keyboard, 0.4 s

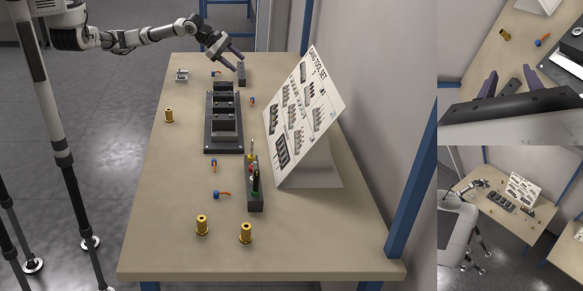R 71 631 1460, 76 63 -16, -50 41 -76, 54. Base. Camera 1610, 0 57 82, 100 0 0

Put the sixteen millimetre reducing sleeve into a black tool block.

> d100 f10 s39 k16 q8 l4
